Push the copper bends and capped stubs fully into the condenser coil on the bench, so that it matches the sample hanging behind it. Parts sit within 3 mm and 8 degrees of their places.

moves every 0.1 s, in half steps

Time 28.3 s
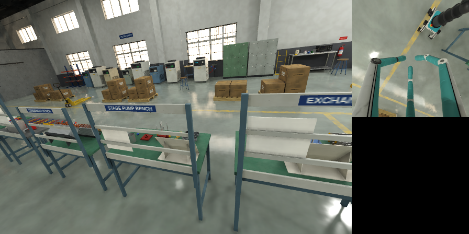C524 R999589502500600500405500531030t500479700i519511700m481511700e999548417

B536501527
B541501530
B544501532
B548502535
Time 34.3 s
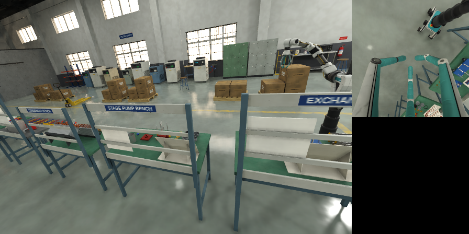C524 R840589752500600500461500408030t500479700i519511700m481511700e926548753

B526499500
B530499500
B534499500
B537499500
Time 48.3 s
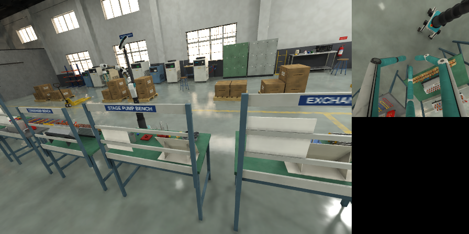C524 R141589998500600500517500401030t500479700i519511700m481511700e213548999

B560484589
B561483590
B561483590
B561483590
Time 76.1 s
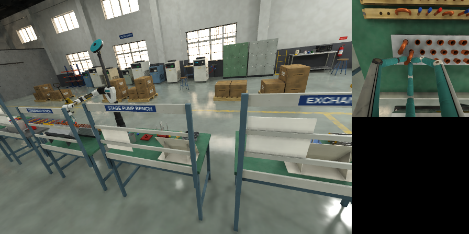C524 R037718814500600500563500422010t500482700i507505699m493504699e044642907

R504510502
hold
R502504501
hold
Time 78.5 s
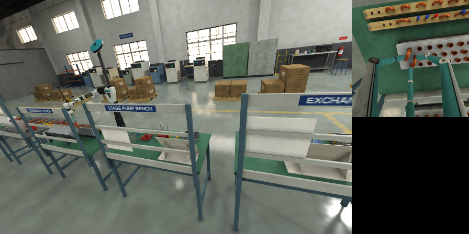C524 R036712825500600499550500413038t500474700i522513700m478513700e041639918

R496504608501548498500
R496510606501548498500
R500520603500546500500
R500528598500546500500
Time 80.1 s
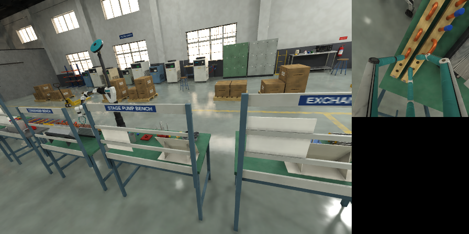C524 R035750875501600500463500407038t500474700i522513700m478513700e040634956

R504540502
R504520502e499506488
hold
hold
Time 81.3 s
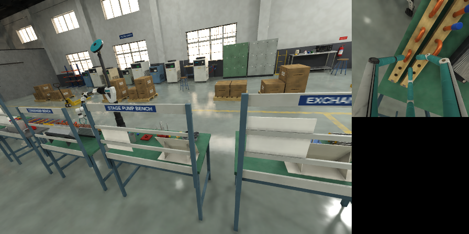C524 R035756875500600500463500407038t500474700i522513700m478513700e040635954

R502522501
R503520499
R502512501
R502506501
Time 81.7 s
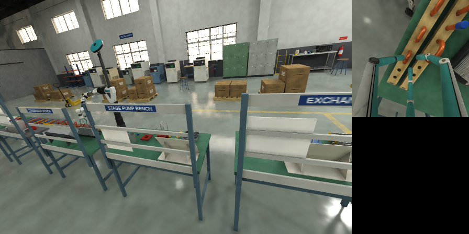C524 R035759875501600500463500407038t500474700i522513700m478513700e040637953

hold
hold
hold
Rt500506500i495497500m505497500
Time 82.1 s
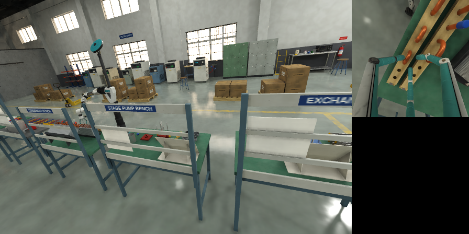C524 R035760875500600500463500407038t500474700i522513700m478513700e040638953

hold
Rt500506500i495497500m505497500
Rt500506500i495497500m505497500
Rt500506500i495497500m505497500
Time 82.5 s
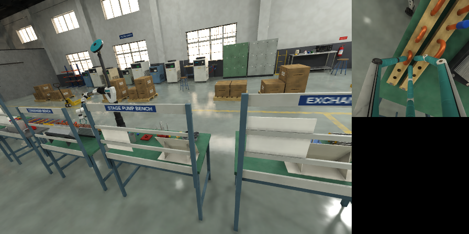C524 R035760875500600500463500407022t500482700i515508700m485509700e040638953

Rt500501500i495497500m505497500
Ri495497500m505497500
Rt500499499i495497500m505497500
Ri495497500m505497500
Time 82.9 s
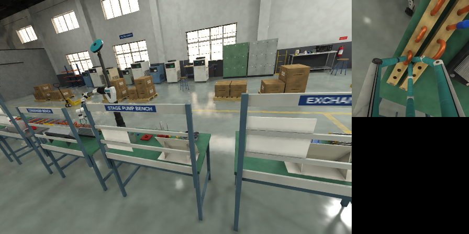C524 R035760875500600500463500407013t500481700i509505700m491505700e040638953

Ri495497500m505497500
Ri495497500m505497500
Ri498499499m502499499
Rt500504499i498499498m502499498
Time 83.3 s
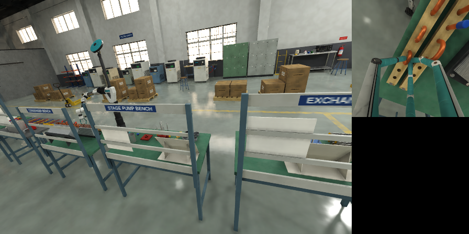C524 R035760875500600500463500407009t500480700i506504700m494504700e040638953

hold
R504498506t500503499i499498499m501498499
R506498511
R507490514
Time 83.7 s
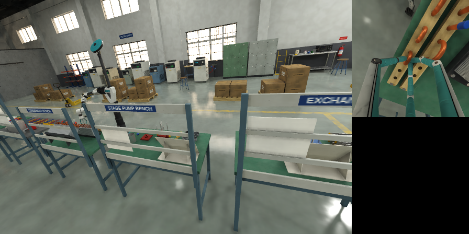C524 R035760876500600500463500407009t500481699i506504699m494504699e040637953

R506478511
R504456506
R504430502
R504404495
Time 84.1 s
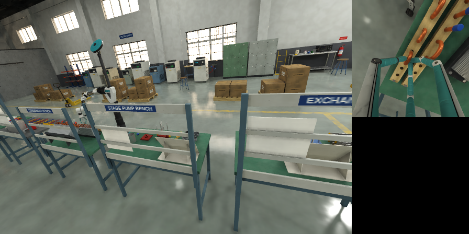C524 R036753876500600500463500407009t500481699i506504699m494504699e040634956

R505382489
R506378476500508500500
R506384463500522500500
R508398449502536501500
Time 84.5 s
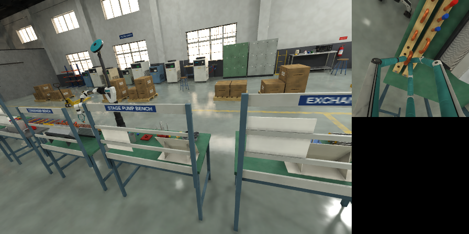C524 R036734872500600499457499410009t500481699i506504699m494504699e040628959

R509408436503546499500
R510412428501548498500
R508414423500550500500
R511416422500550500500
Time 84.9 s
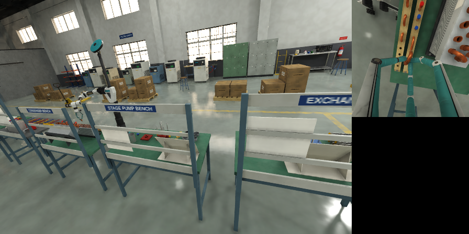C524 R037720861500600500434500425009t500481699i506504699m494504699e039630953

R513422418500550500500
R514430414500550500500e494520421
R517440409500548500500e496520415
R521454404502548501500e500520408
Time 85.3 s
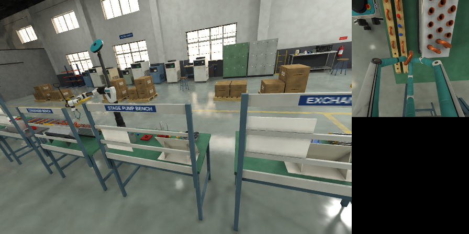C524 R039709846500600500416500446009t500481699i506504699m494504699e038634940

R524466401500548500500
R527478396499550502500
R528488394499550502500
R526504402499544502500
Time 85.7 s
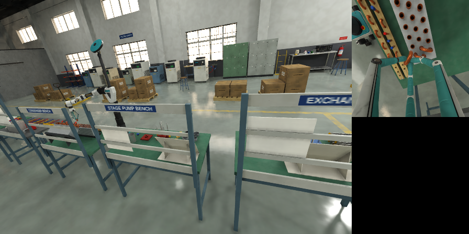C524 R043706829500600500404500472009t500481699i506504699m494504699e040638923

R523526420499536502500
R516540446499524502500
R510542472499514502500
R505534489
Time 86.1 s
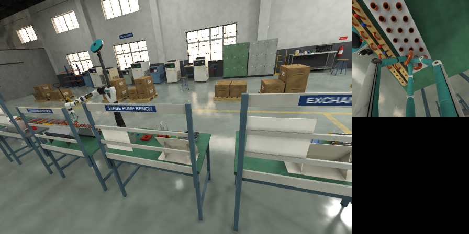C524 R045712820500600500401500486009t500481699i506504699m494504699e043642912

R503520499
hold
R504500502
R504498502
hold
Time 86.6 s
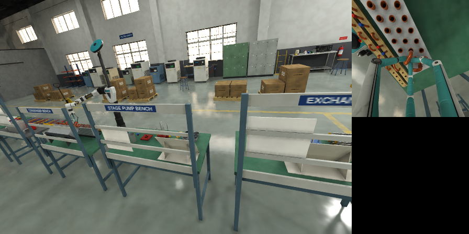C524 R045714820500600500401500486009t500481699i506504699m494504699e043644912

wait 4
R504502500
R505508498
R505512498
R503512499
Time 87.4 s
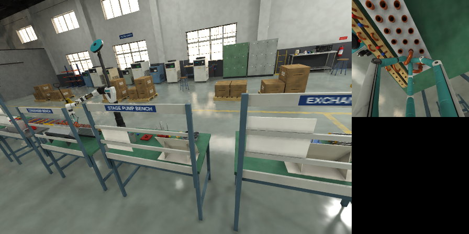C524 R046716819500600500401500486009t500481699i506504699m494504699e043644912

R502512501
R502512501
R504512502
R504512502
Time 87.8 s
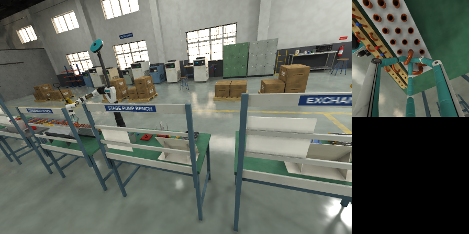C524 R045718819500600500401500486009t500481699i506504699m494504699e044645911

R504510502
R504506502
hold
hold
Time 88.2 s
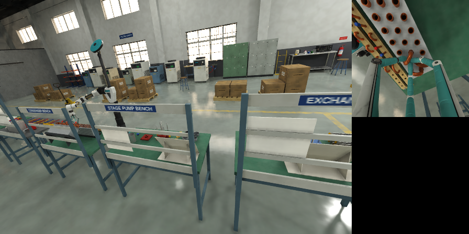C524 R046720819500600500401500486009t500481699i506504699m494504699e044646912

R502498501
Rt500501500i500499500m500499500
Rt500499500i501500500m499500500
Rt500498500i501501500m499501500
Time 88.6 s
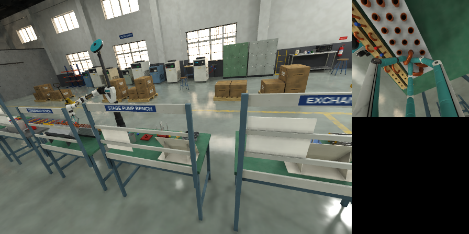C524 R045720819500600500401500486010t500480700i506504699m494504699e044646912

Rt500498500i502501500m498501500
R504498502t500498500i503502500m497502500
Rt500497500i506503500m494503500
Rt500498500i509505500m492505500
Rt500501500m493504500
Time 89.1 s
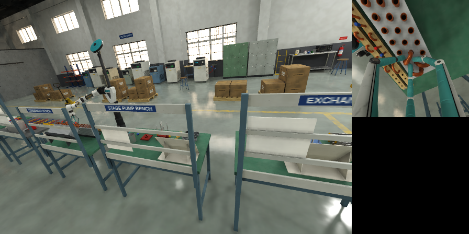C524 R046720819500600500401500486020t500477699i511507699m489507699e044646912

Rt500503500
R502494501t500504500
R502482501
R503468503500498500500t500497500i503502500m496502500
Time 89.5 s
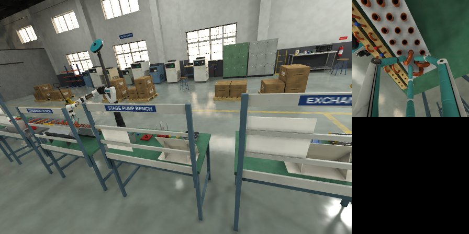C524 R045719819500600500401500486026t500480699i517510699m483510699e044646912

R505456518500490500500t500494500i506503500m494503500
R509452539500480500500e484472535
R511466564500468500500
R515484584500460500500
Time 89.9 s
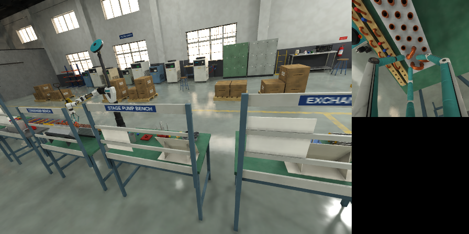C524 R046713824500600500403499477038t500475699i522513699m478513699e042642916

R516502592500452500500
R517514593501450498500
R516526591501448498500
R518534587501450498500
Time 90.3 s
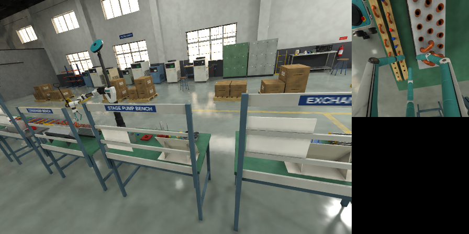C524 R048714839500600499413499451039t500474699i523513699m478513699e039639931

R518544582500448500500
R518552578500448500500
R517560575500448500500
R517564574501450498500
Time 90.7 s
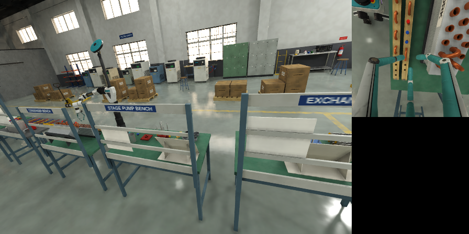C524 R051723852500600499431499428039t500474699i523513699m478513699e039636943

R518566572500450500500
R518568567500450500500
R515576559500456500500
R511584549500464500500
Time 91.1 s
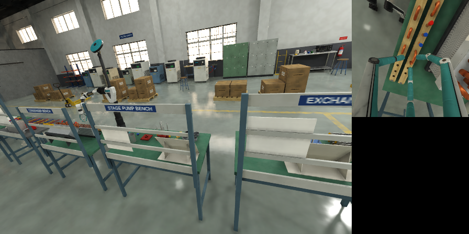C524 R053735863500600499454500411039t500474699i523513699m478513699e040635950

R509596533500478500500
R506600520500488500500
R505586509
R503562503
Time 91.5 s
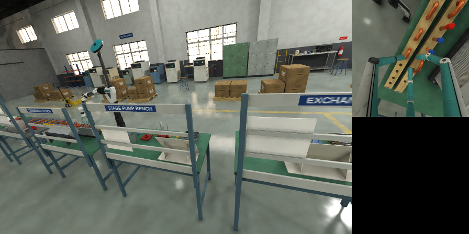C524 R054749867501600500463500407039t500474699i523513699m478513699e040640950

R502536501
R504516502
Re499496497
hold
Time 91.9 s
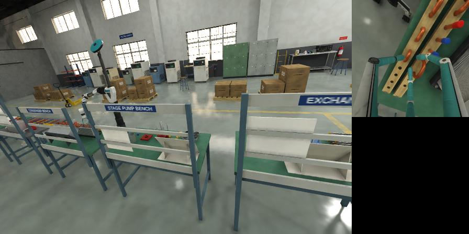C524 R054756868500600500463500407039t500474699i523513699m478513699e041642949

hold
R502498501
R502498501
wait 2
R504506502
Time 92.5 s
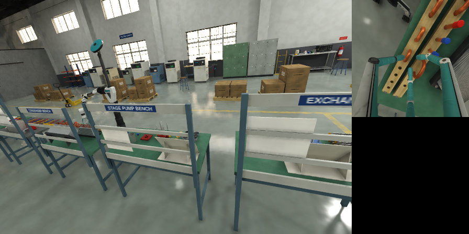C524 R054756867500600500463500407039t500474699i523513699m478513699e041641949

R504516502
R504522502
R502520501
R502512501
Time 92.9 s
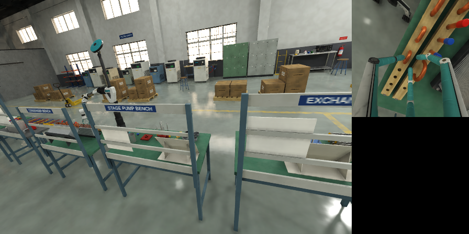C524 R054759868500600500463500407039t500474699i523513699m478513699e041643948

R502506501
hold
hold
hold
Rt500505500i496498500m504498500
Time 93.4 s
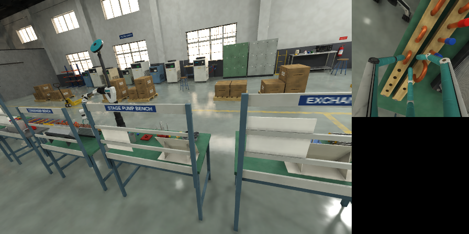C524 R054760868500600500463500407039t500475699i523513699m478513699e041643948

hold
Rt500505500i496498500m504498500
Rt500505500i496498500m504498500
Rt500505500i496498500m504498500
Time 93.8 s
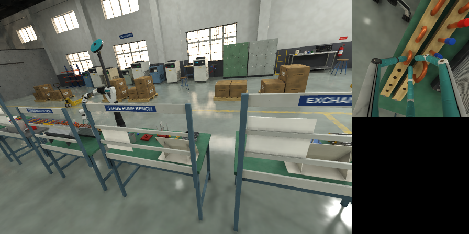C524 R054760868500600500463500407025t500482700i517510699m483510699e041643948

R502498501t500505500i496498500m504498500
Rt500499500i496498500m504498500
Ri496498500m504498500
Rt500499499i496498500m504498500
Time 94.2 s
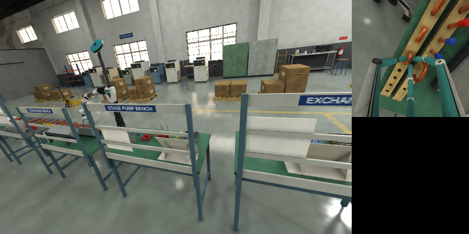C524 R054760868500600500463500407018t500481700i512507699m488507699e041643948

Ri496497500m504497500
Ri496497500m504497500
Rt500499500i496497500m504497500
Ri496498500m504498500
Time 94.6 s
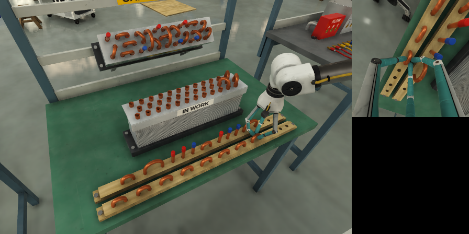C545 R584651379499600500454500589012t500480699i507504699m493504699e653535337

Ri496498500m504498500
Ri496498500m504497500
Rt500502500i498498499m502498499
R500498494
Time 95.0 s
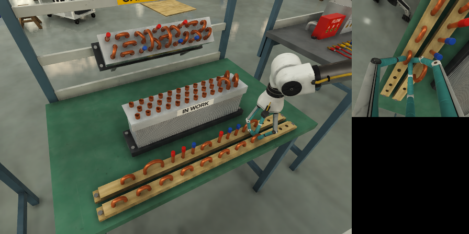C545 R584651379499600500454500589009t500480700i506503700m495503700e653535337

R503498489t500503499i497498498m503499498
R504490486
R505478488
R502456493
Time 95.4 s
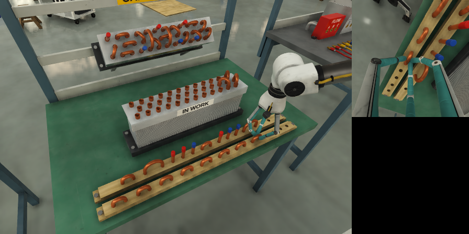C545 R585650378499600500454500589008t500480699i505503699m495503699e654534336

R501430496
R496404501
R492382507
R481370520
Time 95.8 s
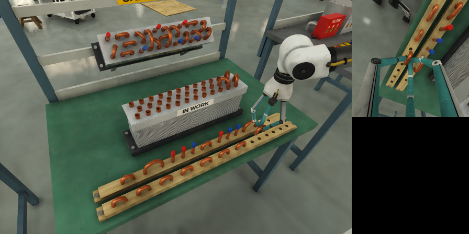C545 R584635378499600500454499589008t500480699i505503699m495503699e657528334

R470370534
R458374548
R449382559
R441390570
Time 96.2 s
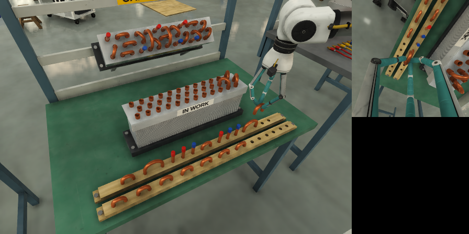C545 R578615387499600500454499589008t500480699i505503699m495503699e655525337

R437396575e446508556
R430408581e432510564
R424422587e417512571
R415444594
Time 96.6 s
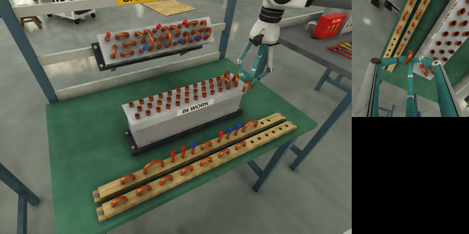C545 R566600400499600500454500589008t500480699i505503699m495503699e645527347

R411464600
R407480601
R405490601
R413504593
